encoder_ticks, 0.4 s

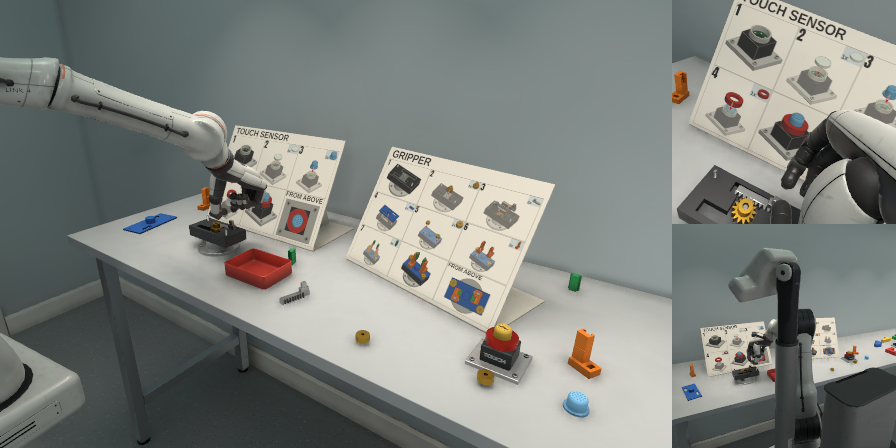R joints 19 8 107 29 44 -48, 651 -70 97, 3 30 -95, 100 -6 2, 5, tips 24 47 155, 25 86 157, 9 61 105, -14 57 94, -30 55 85. Torso joints 339. Base. Camera -186 -874 521, 80 47 -37, 50 -87 -1
2269,2134,3268,2381,2543,1501,5,24,47,155,25,86,157,9,61,105,-14,57,94,-30,55,85,339,0,0,2048

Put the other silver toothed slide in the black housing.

2360,2096,3245,2308,2595,1499,16,24,40,155,24,94,157,9,61,106,-14,58,93,-30,55,85,339,0,0,2048
